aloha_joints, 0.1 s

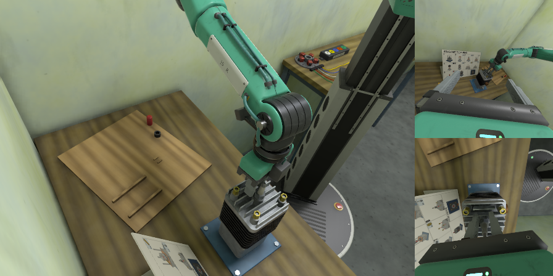R joints 41 54 -68 103 59 -78 -13, 501 -309 234, 0 0 -100, -87 50 0, 24. L joints 26 34 -21 113 -88 66 -24, 555 101 521, 19 -92 -34, -91 -29 28, 110. Torso joints 934. Camera 889 -359 754, -68 -12 -72, -29 95 11
[0.452, 0.586, -0.360, 1.969, -1.536, 1.150, -0.418, 1.00, 0.724, 0.938, -1.193, 1.804, 1.028, -1.362, -0.222, 0.22, 0.934]

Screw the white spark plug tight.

[0.456, 0.583, -0.363, 1.958, -1.535, 1.152, -0.422, 1.00, 0.745, 0.893, -1.191, 1.755, 1.035, -1.381, -0.235, 0.22, 0.934]
